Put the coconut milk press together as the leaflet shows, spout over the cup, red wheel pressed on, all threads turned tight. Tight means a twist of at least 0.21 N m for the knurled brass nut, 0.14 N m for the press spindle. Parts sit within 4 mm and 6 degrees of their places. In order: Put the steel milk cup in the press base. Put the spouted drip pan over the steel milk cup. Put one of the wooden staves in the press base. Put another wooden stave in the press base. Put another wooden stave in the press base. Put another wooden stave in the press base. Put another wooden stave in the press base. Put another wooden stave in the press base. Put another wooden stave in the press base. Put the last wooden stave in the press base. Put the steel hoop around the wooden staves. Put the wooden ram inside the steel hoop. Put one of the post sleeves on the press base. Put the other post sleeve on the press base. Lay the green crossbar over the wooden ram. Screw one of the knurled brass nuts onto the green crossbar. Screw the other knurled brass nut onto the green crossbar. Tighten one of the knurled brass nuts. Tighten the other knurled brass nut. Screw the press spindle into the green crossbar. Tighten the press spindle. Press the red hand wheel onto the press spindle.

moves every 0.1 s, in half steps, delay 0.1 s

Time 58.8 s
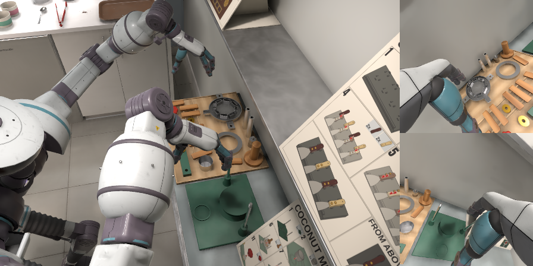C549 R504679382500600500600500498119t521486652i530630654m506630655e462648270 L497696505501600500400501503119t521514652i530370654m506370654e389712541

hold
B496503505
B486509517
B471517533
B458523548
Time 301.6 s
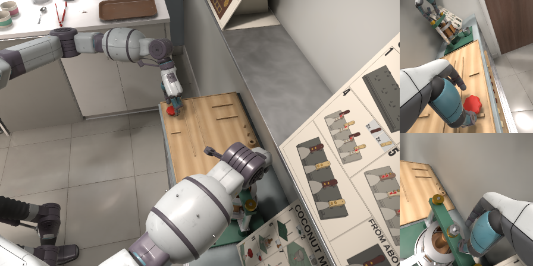C549 R544700383500600501567499574021t522529653i522587655m509554592e445660285 L476740498502600499449502586040t521483653i521401655m509445593e357696552

R465496509
R469498518t506501501
R480500535t509502501
R487500542t511504501
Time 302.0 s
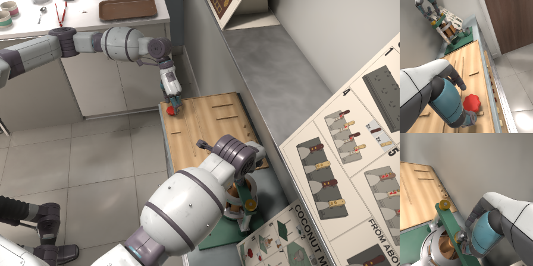C549 R538700386501600501567499574023t514527653i522586655m509554592e444660284 L475739499502600498449502586040t521483653i521401655m509445593e356696552

R477500522t508507500
R464500496t508512499
R487500468t502507499e482498469
R518498457t497501500e489498483
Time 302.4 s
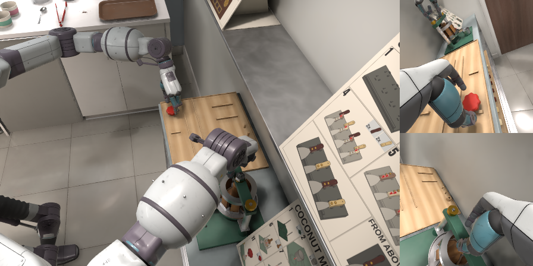C549 R533700391501600500567499574020t525530654i522586655m509554592e444660283 L475740500502600498449503586040t521483653i521401655m509445593e356696552

R525500471t496499500e498498498
R514504491t497498500
hold
hold
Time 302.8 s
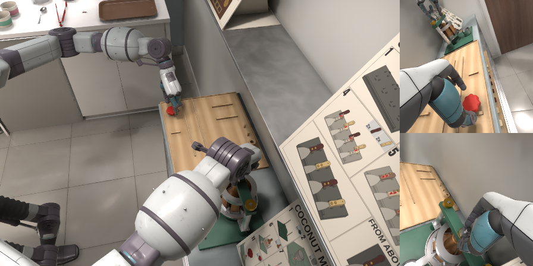C549 R536700385501600501567499574019t522530654i522586655m509554592e443660281 L475740499502600498449502586040t521483653i521401655m509445593e356697552

hold
hold
R498500498
R498500498
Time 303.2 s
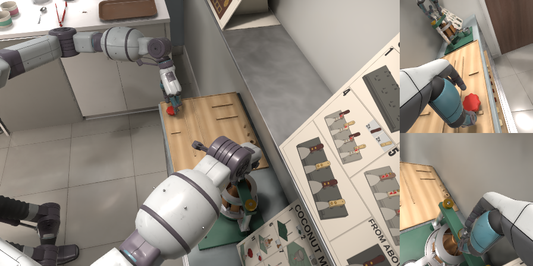C549 R536700385501600501567499574020t522530654i522586655m509554592e443660281 L475739499502600498449502586040t521483653i521401655m509445593e356696552

hold
hold
Rt500505500i501495500 L500512500
R502500500502498500500t500506500i501494500 L500524502500502500500
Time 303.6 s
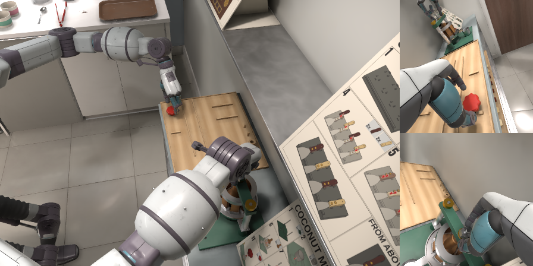C549 R536699385501600501567499574020t522530654i522586655m509554592e443660281 L475739499502600498449502586040t521483653i521401655m509445593e356696552

R502502502t500506500i501494500 L500530502
Rt499505500i500494500 L502524500
Rt499505500i500494500
Rt500502499i500498499 L500504500
